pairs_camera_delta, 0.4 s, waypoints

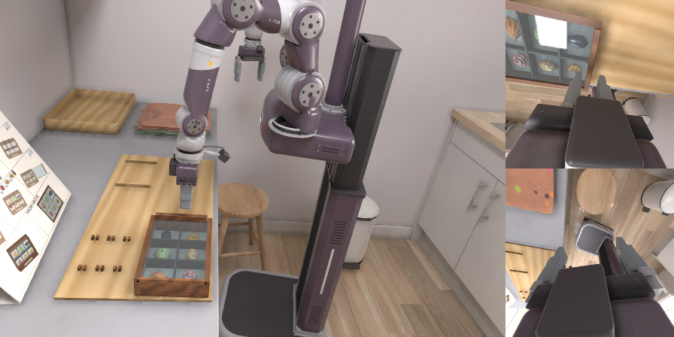R -16 -366 1538, -12 87 47, 87 -14 47, 94. L -175 83 1002, -13 87 47, -6 -48 88, 30. Base. Camera 1488, 12 -87 -47

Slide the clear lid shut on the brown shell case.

R: position x=+0 y=+0 z=+1 | L: position x=+6 y=-36 z=-19 rotation rx=+0.1 ry=+0.0 rz=-0.4
